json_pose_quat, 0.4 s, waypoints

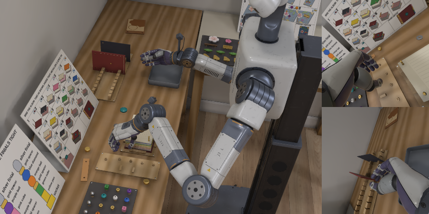R 533 -347 118, 91 38 -15, 31 -89 -34, 8, tips 15 35 125, 21 58 125, 4 58 125, -13 59 121, -28 61 109. L 498 201 96, 0 0 -100, -100 0 0, 31, tips 15 -24 125, 21 -70 126, 4 -70 126, -12 -70 122, -28 -72 110. Base. Camera 230 1342 1325, 9 -75 -66, -98 -17 6
{"right": {"position": [0.533, -0.347, 0.118], "rotation": [0.239, -0.758, -0.015, -0.607], "gripper": 0.008, "thumb": [0.015, 0.035, 0.125], "index": [0.021, 0.058, 0.125], "middle": [0.004, 0.058, 0.125], "ring": [-0.013, 0.059, 0.121], "little": [-0.028, 0.061, 0.109]}, "left": {"position": [0.498, 0.201, 0.096], "rotation": [0.000, 0.707, -0.707, 0.000], "gripper": 0.031, "thumb": [0.015, -0.024, 0.125], "index": [0.021, -0.070, 0.126], "middle": [0.004, -0.070, 0.126], "ring": [-0.012, -0.070, 0.122], "little": [-0.028, -0.072, 0.110]}, "base": [0.000, 0.000, 0.000]}

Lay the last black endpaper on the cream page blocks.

{"right": {"position": [0.575, -0.438, 0.096], "rotation": [-0.012, -0.757, 0.031, -0.653]}, "left": {"position": [0.498, 0.201, 0.095], "index": [0.021, -0.069, 0.126], "little": [-0.027, -0.072, 0.110]}}
